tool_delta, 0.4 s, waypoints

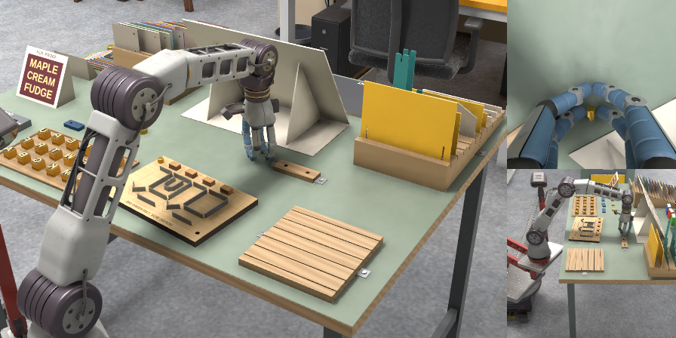R -10 903 1538, 0 100 -1, -35 1 94, 0, tips 18 -6 147, 18 8 147, -18 14 147, -18 -16 147. Base. Camera 1758, -1 53 85, 100 3 0

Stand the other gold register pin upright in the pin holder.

R500500497t500503499i500495497m500492498r500509498 B500500500
